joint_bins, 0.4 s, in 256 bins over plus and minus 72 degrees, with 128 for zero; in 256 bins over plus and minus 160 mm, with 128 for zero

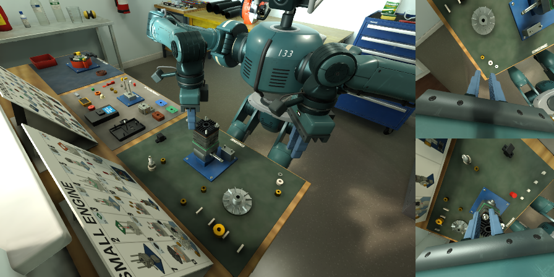R joints 109 16 -93 84 -72 94 -65, 466 -24 172, -1 0 -100, -73 -68 1, 20. L joints 120 59 -99 115 -69 98 10, 383 246 184, 0 0 -100, -72 -69 1, 20. Torso joints 264. Base. Camera 791 318 528, -56 -49 -67, -67 74 2

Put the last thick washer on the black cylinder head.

135 140 133 136 134 137 127 47 123 133 122 146 120 117 183 53 128 128 128 128
